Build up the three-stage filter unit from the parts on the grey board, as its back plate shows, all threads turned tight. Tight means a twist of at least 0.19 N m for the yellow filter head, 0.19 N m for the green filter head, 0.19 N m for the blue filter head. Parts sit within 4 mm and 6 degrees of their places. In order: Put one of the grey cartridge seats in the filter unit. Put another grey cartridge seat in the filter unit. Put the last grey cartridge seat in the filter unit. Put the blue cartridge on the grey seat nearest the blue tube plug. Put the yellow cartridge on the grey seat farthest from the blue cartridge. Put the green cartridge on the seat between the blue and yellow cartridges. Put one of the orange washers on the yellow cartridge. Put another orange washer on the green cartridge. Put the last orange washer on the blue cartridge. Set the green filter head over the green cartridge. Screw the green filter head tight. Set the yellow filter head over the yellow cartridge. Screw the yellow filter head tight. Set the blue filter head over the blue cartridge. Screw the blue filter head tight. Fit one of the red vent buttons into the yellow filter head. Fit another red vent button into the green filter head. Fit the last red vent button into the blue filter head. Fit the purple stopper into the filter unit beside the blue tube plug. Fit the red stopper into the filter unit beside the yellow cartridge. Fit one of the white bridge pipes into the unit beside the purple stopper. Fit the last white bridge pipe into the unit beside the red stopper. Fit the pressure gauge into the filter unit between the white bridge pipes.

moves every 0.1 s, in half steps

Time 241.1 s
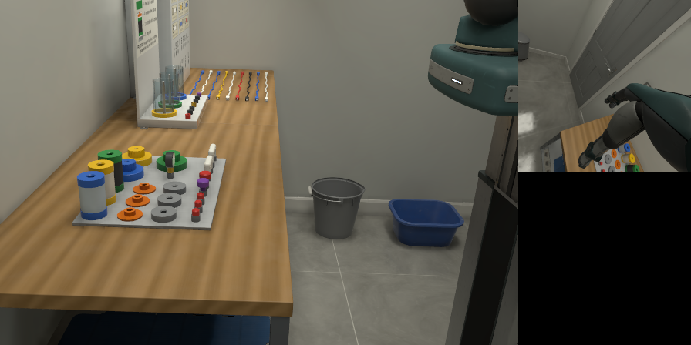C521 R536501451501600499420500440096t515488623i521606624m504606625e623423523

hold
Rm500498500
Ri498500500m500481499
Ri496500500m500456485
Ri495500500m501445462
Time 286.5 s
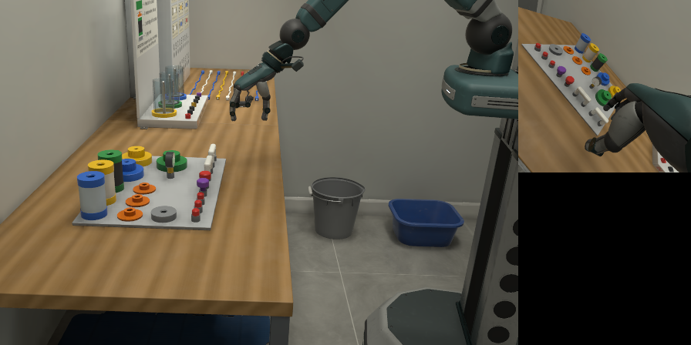C521 R493589583500600500401500483043t515507624i515587626m506544574e588480603

B543500553
B551501560
R497502499 B558503566
B562504570
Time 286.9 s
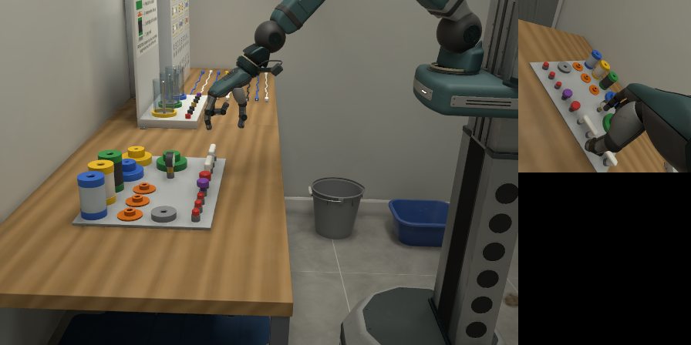C521 R477589561500600500405500469043t515507624i515587626m506544574e568480594

B565504571
B566505570
B564505569
R502500499 B560505562
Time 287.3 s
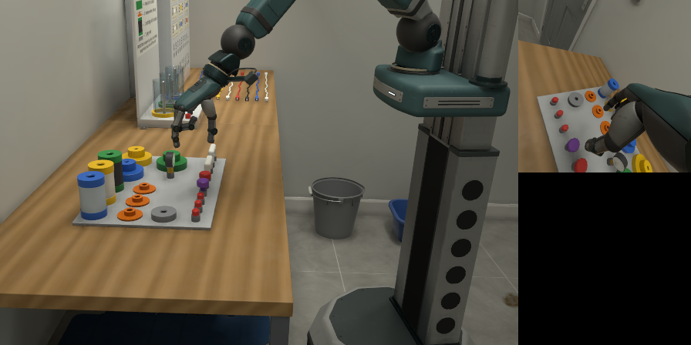C521 R462589528500600500413500451043t515507624i515587626m506544574e545480578

B553505554
B545504546
R501498502 B536503534
B525503522
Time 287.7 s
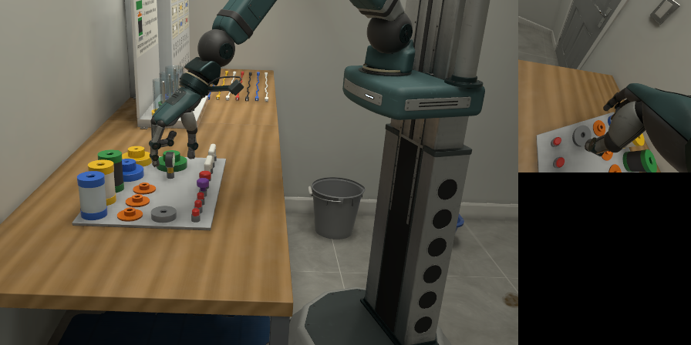C521 R456589503500600500420500440043t515507624i515587626m506544574e531480564

R502498503 B514503512
R502498503
hold
hold
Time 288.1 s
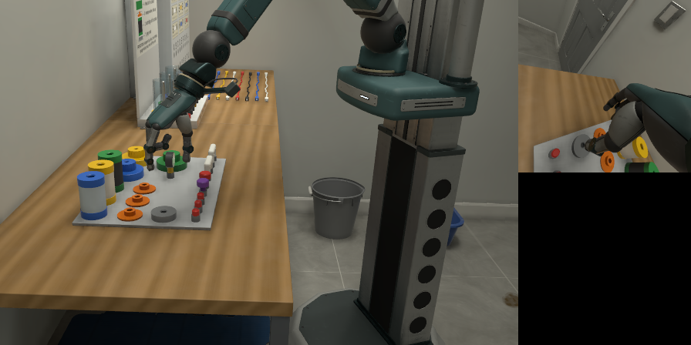C521 R455589499500600500421500438043t515507624i515587626m506544574e528480562

hold
R500500500
hold
hold
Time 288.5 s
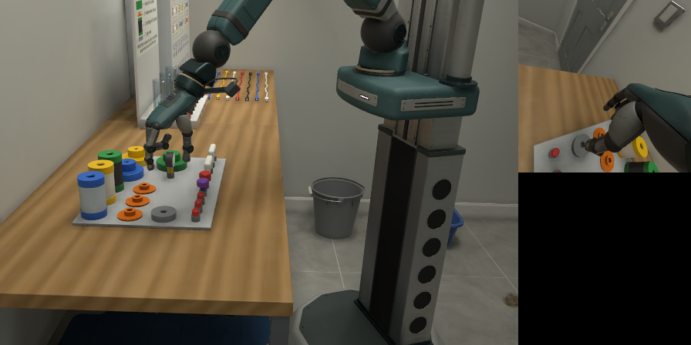C521 R455589499500600500421500438043t515507624i515587626m506544574e528480562

hold
R498502504 B500500500
R494508509500502500500
R490532514500504500500
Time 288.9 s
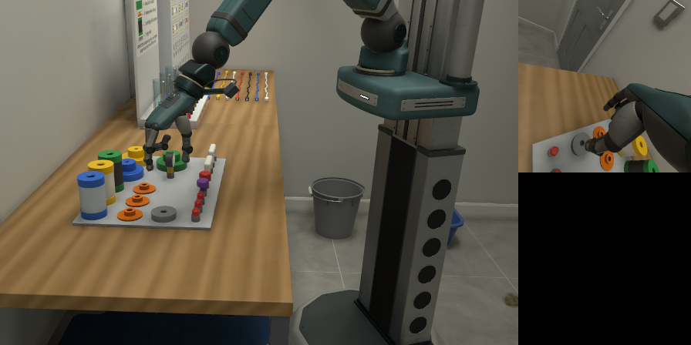C521 R454590501500600500421500439043t515507624i515587626m506544574e528480562

R488558518500504500500
R486574519500504500500
R486576522500504500500
R488566521500504500500
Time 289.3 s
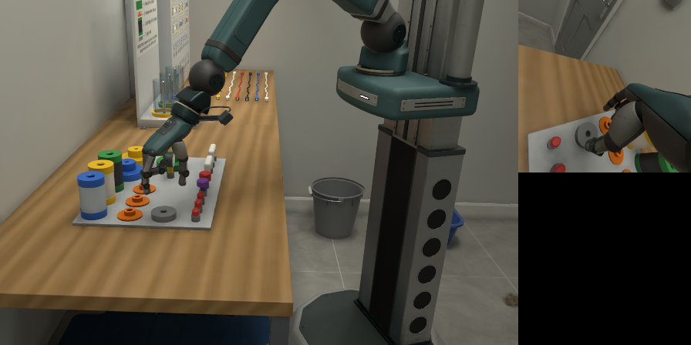C521 R451606505500600500419501442043t515507624i515587626m506544574e522488560

R490554517
R492538510500502500500
R497526507
R498512504
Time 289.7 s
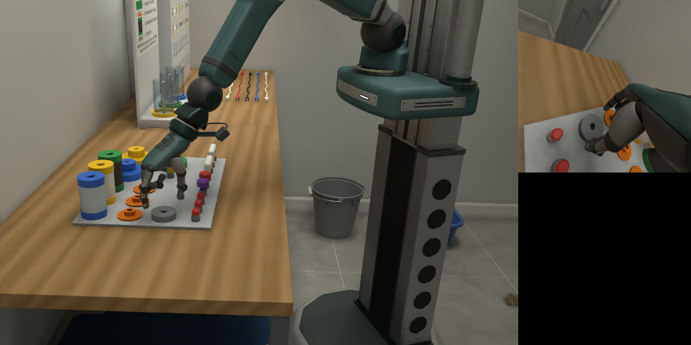C521 R450614507501600500418501443043t515507624i515587626m506544574e518494559

hold
hold
hold
R500510500498500501500
R498522501
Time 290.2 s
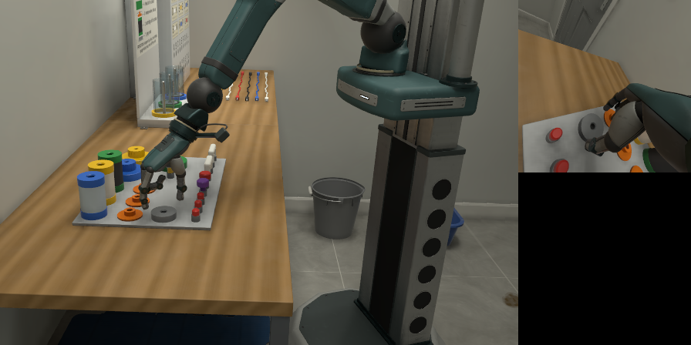C521 R450615507500600500418500443043t515507624i515587626m506544574e518495559

R498526501
R500526500t500504500i500496500
R501520502
R501514502t500504500i500496500
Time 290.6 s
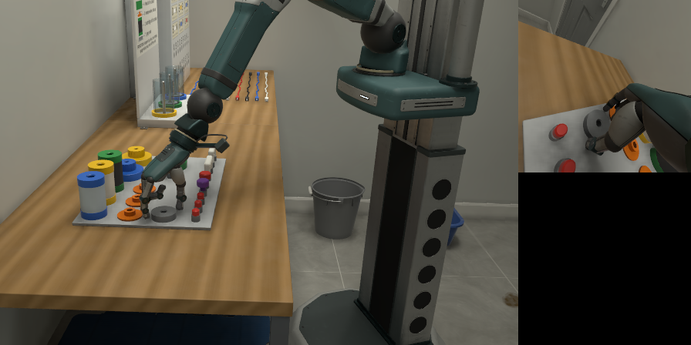C521 R450620507500600500418500443039t515509624i515584626m506544574e516499558

R500508500t500504500i500496500
Rt500504500i500495500
Ri500495500
Rt500503500i500495500
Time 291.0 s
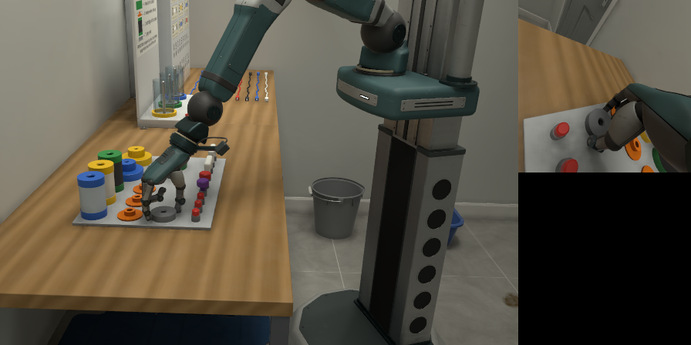C521 R450621507500600500418500443033t515513624i515579626m506544574e516499558

Rt501500500i500499500
Rt501506499i501494499m500500499
Rt501512498i501488498m500500497
Rt500516498i501485498
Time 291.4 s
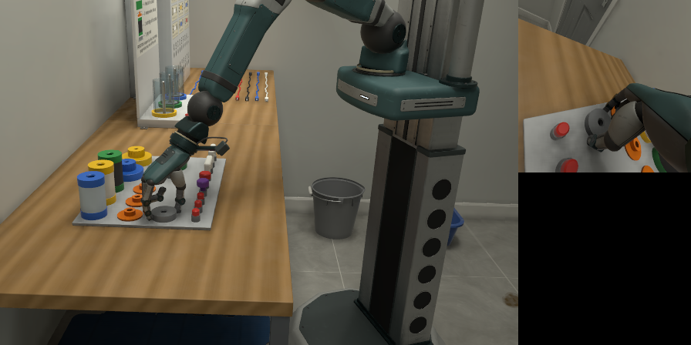C521 R450621507500600500418500443031t516514624i516577625m506544573e516499558

R500496500i501486498m500500497
R500478500t500517498i501483497m500500497
R499456506500502500500m500500497
R497438524500504500500m500500497
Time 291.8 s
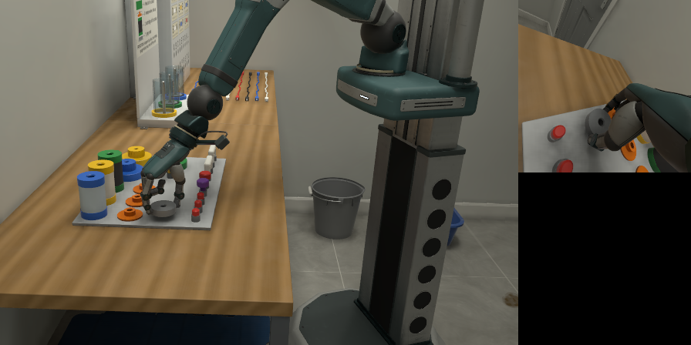C521 R449616507500600500418500443030t515515624i514577625m506544569e517496559

R492428549500508500500
R487442584500514500500m500500497
R484462611502518499500
R479472626502522499500m500500497
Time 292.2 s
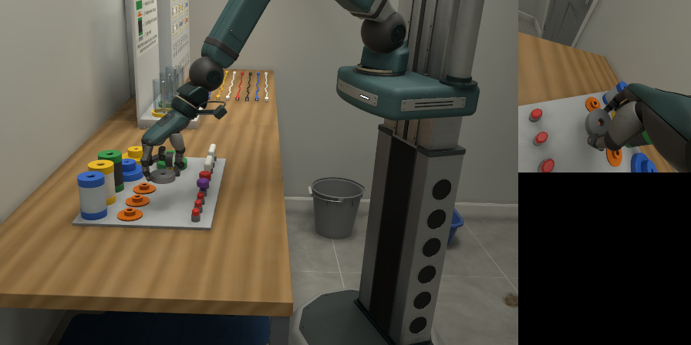C521 R447604524500600500413500451030t515515624i514577625m506544566e520484569

R477474630500524500500
R478476631500524500500
R478476631502524499500i503483497m500501498
R478478634502524499500
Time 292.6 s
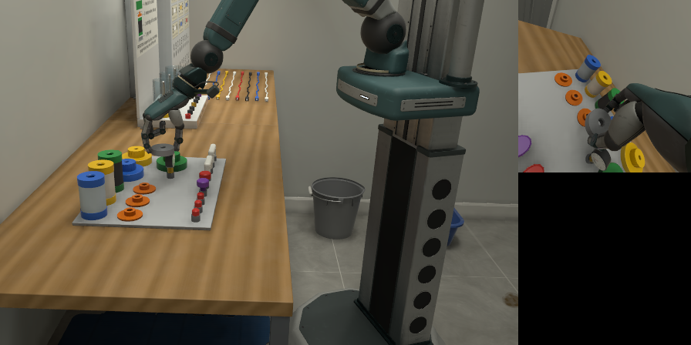C521 R443598552500600499405500468030t515515624i515577625m506544564e521477582

R478480634502526499500
R479480636500526500500
R479480636500526500500
R479482636502526499500
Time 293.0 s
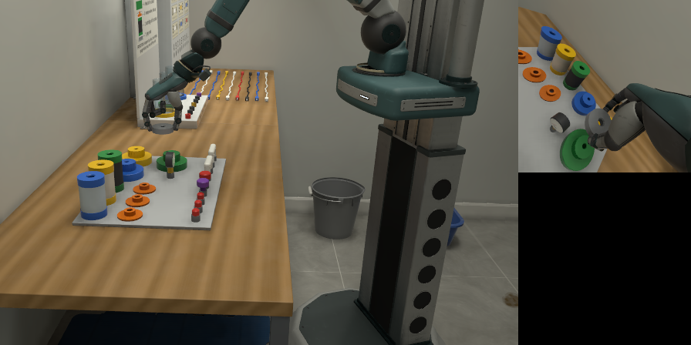C521 R438594580500600499401500488031t515515624i516577625m506545563e521473595

R478482634502526499500
R478480634500526500500
R479480636501526502500
R482480636503524501500
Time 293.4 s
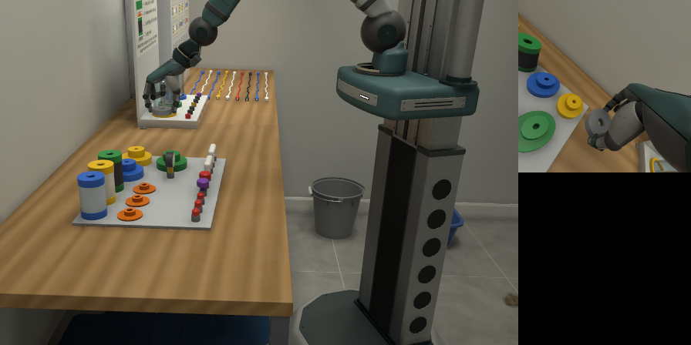C521 R434590608500600499400500507031t515515624i516577625m506545563e522472606

R481480635502524499500
R481482635500524500500
R481482635501522502500
R481480635501522502500
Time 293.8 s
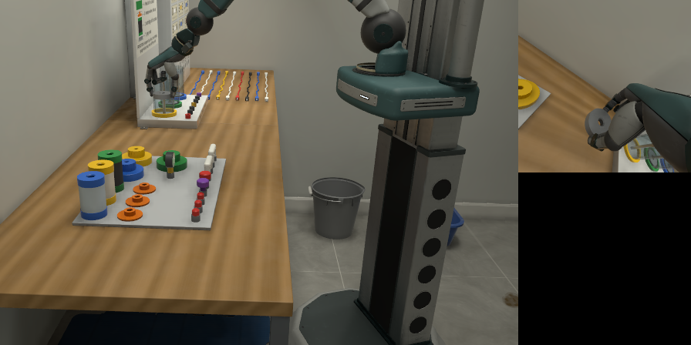C521 R429586637500600500403500525031t515515624i516577625m506545562e522474617

R482480633500522500500
R482480633502520499500
R481482632502518499500
R482488629501518502500
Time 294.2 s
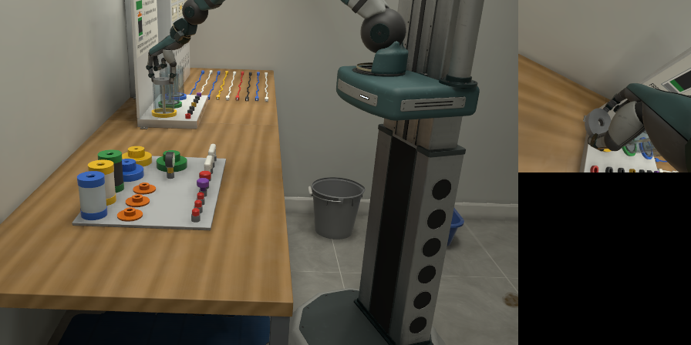C521 R425581665501600500408501540031t515515624i516577625m506545562e520479628

R484492622501516502500
R486498604501514502500
R490504584501510502500
R492506559501508502500
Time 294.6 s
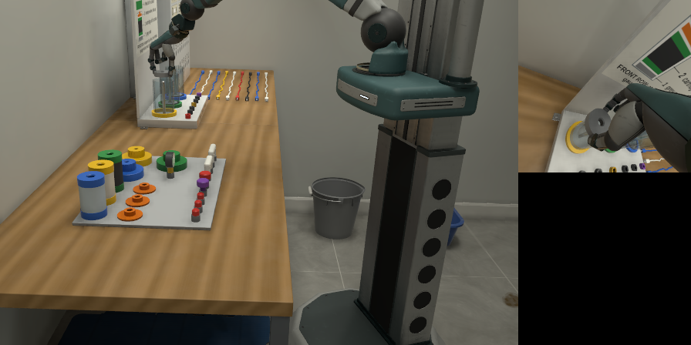C521 R422581688500600500413500549031t515515624i516577625m506545562e517488638

R496506537
R498504518
hold
R501500502500500500500
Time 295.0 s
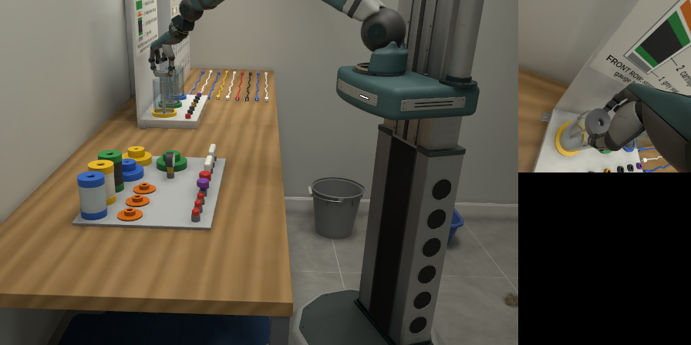C521 R421582693500600500414500551031t515515624i516577625m506545562e517492640

hold
R500502500
R500508500
R500514500
R500516500
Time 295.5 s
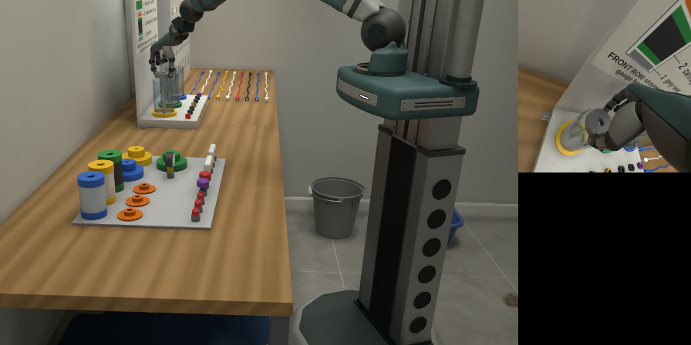C521 R421584693500600500414500551031t515515624i516577625m506545562e516492641

R500514500t501512498i501487498
R500508500t500504500i500496500
Rt500499500i500501500
Rt500497500i500503500
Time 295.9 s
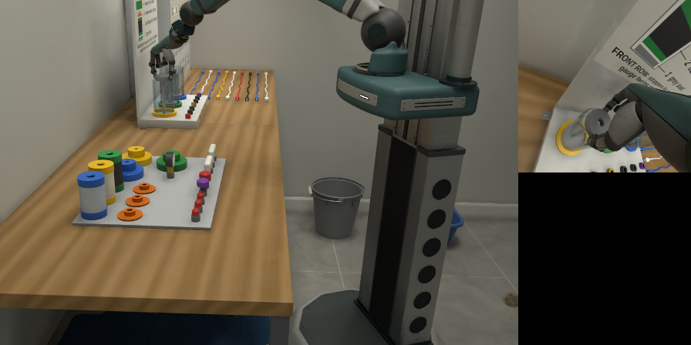C521 R421585693500600500414500551032t515514624i516578626m506545562e516493641

Rt500495500i500505500
Rt500494500i500507500m500499505
Rt500497500i500505500m500499506
Rm500501507
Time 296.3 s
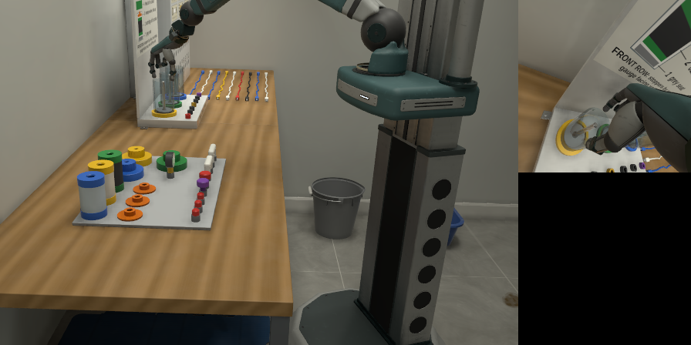C521 R421586693500600500414500551041t515508624i516585626m506544566e516493641

Rm500500506
Rm500500505
Rm500499504
hold
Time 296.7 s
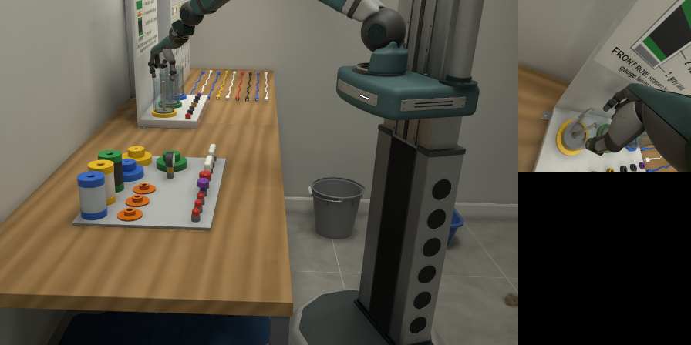C521 R421586693500600500414500551041t515508624i516585626m506544574e516493641

hold
R502480499
R501464494
R500468471500496500500
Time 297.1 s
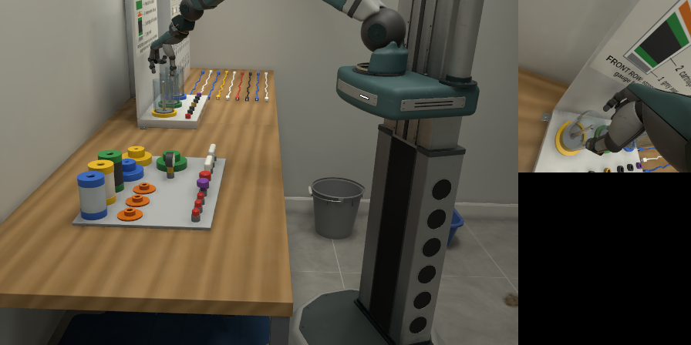C521 R421581692500600500414500551041t515508624i516585626m506543574e517491640

R498484443500492500500
R494498414500488500500
R494508388500484500500
R494512375500480500500
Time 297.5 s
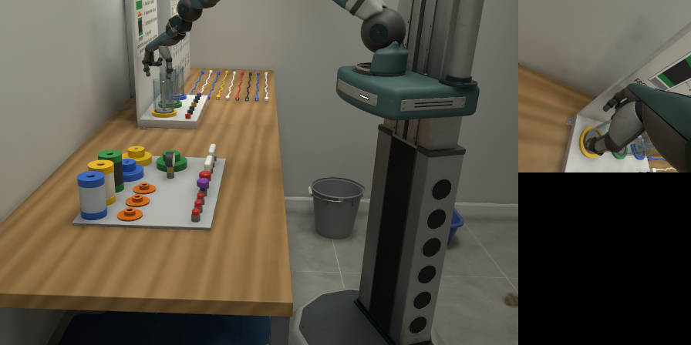C521 R420581671500600500409499541041t515508624i516585626m506543574e518485632

R494510371499480498500t500497500i499503500
R491510370499480498500
R492510368500480500500
R492510368500478500500
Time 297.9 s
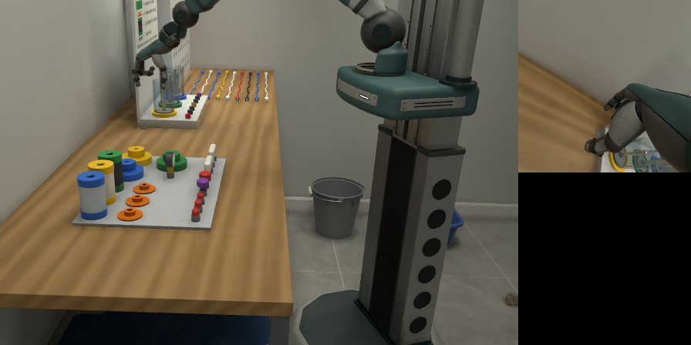C521 R419583644500600500404500526044t515506624i515588626m506543574e517480621

R494510368499478498500
R493510369499478498500
R492510368498478501500
R493510366498478501500
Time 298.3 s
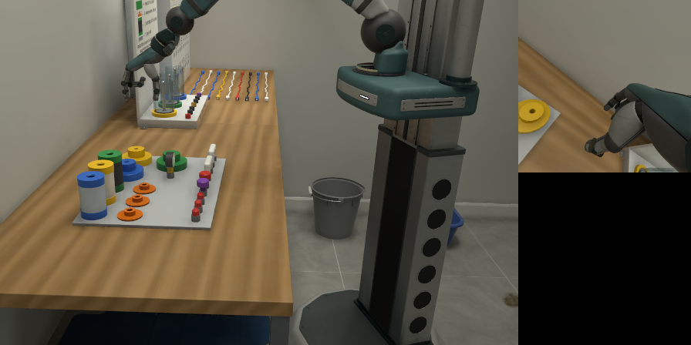C521 R417585615500600500400500510045t515506624i515588626m506543574e516479611

R494510368500478500500
R493510369500478500500
R493510369500478500500
R494510368500478500500
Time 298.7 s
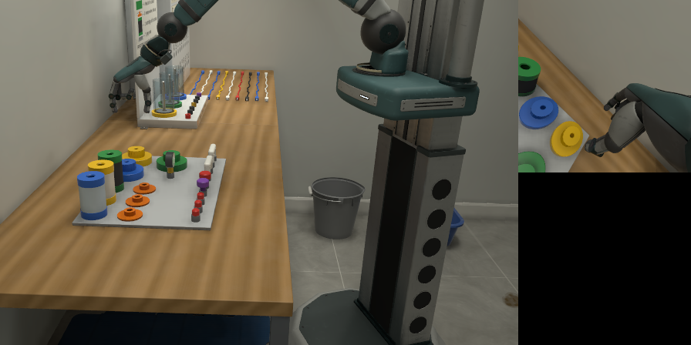C521 R416588588500600501400500492045t515506624i515588626m506543574e514480600

R496510367500478500500
R494508368498480501500
R494510368498480501500
R494510368500480500500
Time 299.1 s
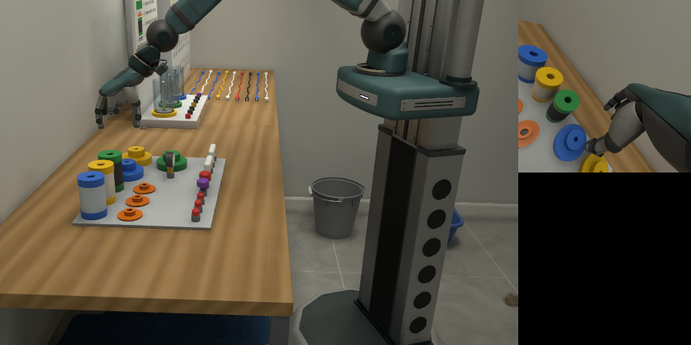C521 R415590559500600500403500476045t515506624i515588626m506543574e512485588

R494510368500480500500
R496510367500480500500
R495510370498482501500
R494510375498484501500
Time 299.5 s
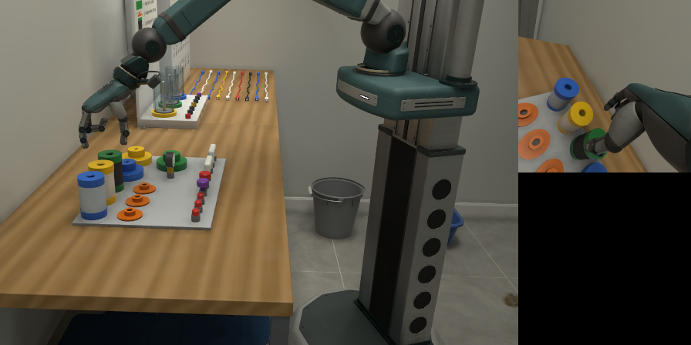C521 R413592531500600500407500463045t515506624i515588626m506543574e510494576

R496510384500484500500
R498508402500486500500
R499508421498490501500
R499508442498494501500
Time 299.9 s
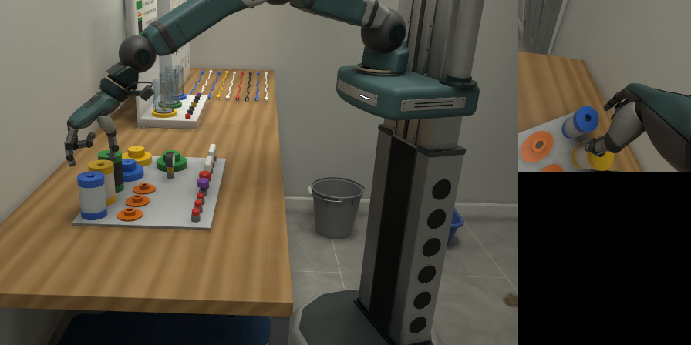C521 R413594512501600500411501454045t515506624i515588626m506543574e508506566

R500508464498496501500
R500504483
hold
hold
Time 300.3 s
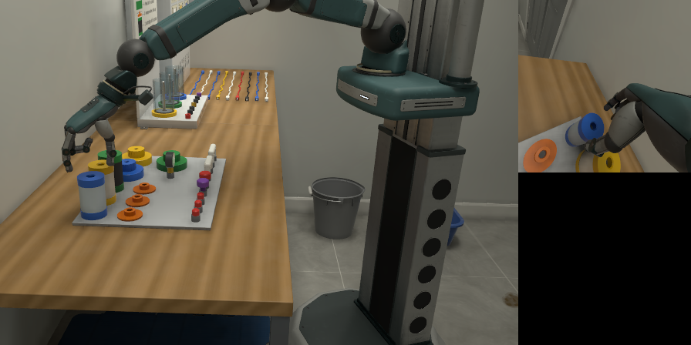C521 R412595508500600500412500453045t515506624i515588626m506543574e508509564

hold
R497512499
R497524499
R497530499
